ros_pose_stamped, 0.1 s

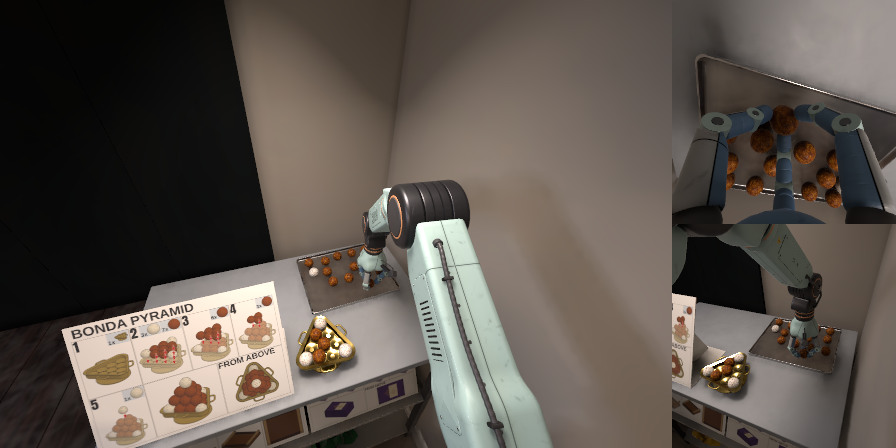R 533 -212 48, 0 0 -100, 36 93 0, 29, tips 0 -23 146, 19 11 146, -20 11 146. Base. Camera 50 170 739, 72 -37 -59, -46 -89 0
pose: {position: {x: 0.5333, y: -0.2118, z: 0.0478}, orientation: {x: -0.185, y: -0.983, z: 0.000, w: 0.002}}
gripper: {position: 0.0289}
thumb: {thumb_x: 0.0000, thumb_y: -0.0227, thumb_z: 0.1458}
index: {index_x: 0.0190, index_y: 0.0106, index_z: 0.1463}
middle: {middle_x: -0.0198, middle_y: 0.0113, middle_z: 0.1463}
base: {forward: 0.0000, left: 0.0000, turn_left: 0.000}

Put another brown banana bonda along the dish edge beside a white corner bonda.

pose: {position: {x: 0.5126, y: -0.1821, z: 0.0658}, orientation: {x: -0.198, y: -0.980, z: 0.000, w: 0.002}}
gripper: {position: 0.0142}
thumb: {thumb_x: 0.0000, thumb_y: -0.0197, thumb_z: 0.1448}
index: {index_x: 0.0150, index_y: 0.0086, index_z: 0.1443}
middle: {middle_x: -0.0158, middle_y: 0.0093, middle_z: 0.1443}
base: {forward: -0.0002, left: 0.0001, turn_left: 0.000}
